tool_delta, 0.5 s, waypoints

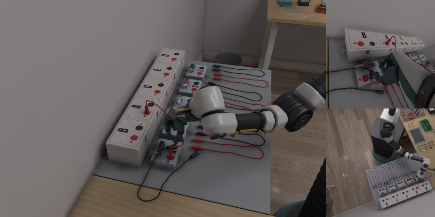R 18 671 691, -13 99 -8, -53 0 85, 13, tips 15 27 124, 15 66 125, 6 44 74, -10 40 66, -21 39 59. Base. Camera 1576, -1 63 78, 100 2 0

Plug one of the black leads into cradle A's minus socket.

R497499544501500498501t500499500i500500500m500500500r500500500l500500500
